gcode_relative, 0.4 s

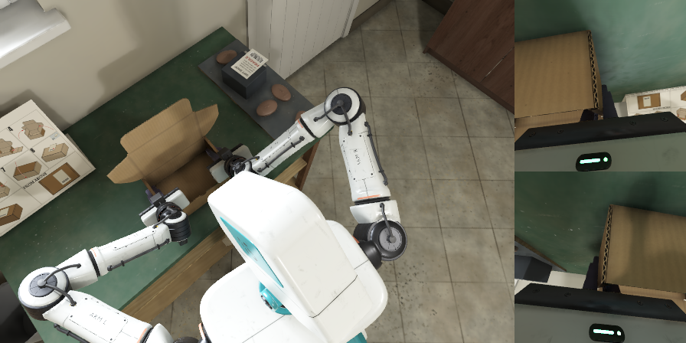R 560 -59 32, 76 11 -64, -15 99 -1, 9. L 528 169 34, 76 12 -64, -15 99 0, 9. Base. Camera 51 79 1052, 33 -21 -92, -51 -86 1

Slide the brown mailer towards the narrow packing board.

T1 G91 G1 X27.6 Y-42.6 Z0.1 A0.1 B0.2 C11.3 S6.9
T2 G91 G1 X-16.9 Y-55.0 Z0.0 A0.0 B-0.1 C11.2 S6.6
